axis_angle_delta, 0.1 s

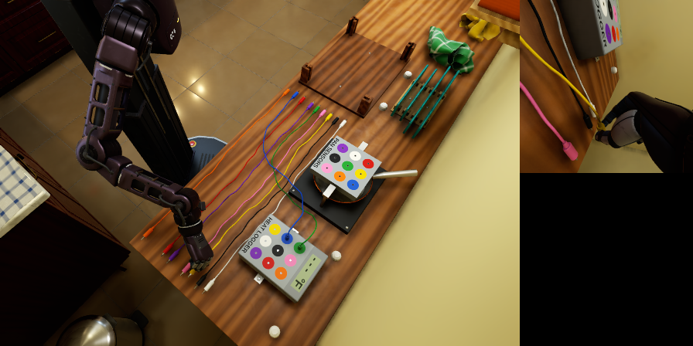R 265 -627 58, -32 -52 -79, 85 -53 2, 2, tips 12 29 105, 13 50 106, 6 37 55, -8 34 49, -18 34 45. Base. Camera 476 -764 942, -7 46 -89, 99 12 -2

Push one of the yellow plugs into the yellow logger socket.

position: 1.4 0.9 2.1; rotation: 0.63 -0.72 -0.29 7.9; gripper: 0.0; thumb: 0.1 1.0 -0.3; index: 0.2 -0.9 -0.2; middle: 0.0 0.0 0.0; ring: 0.0 0.0 0.0; little: 0.0 0.0 0.0
base: 0.0 0.0 0.0
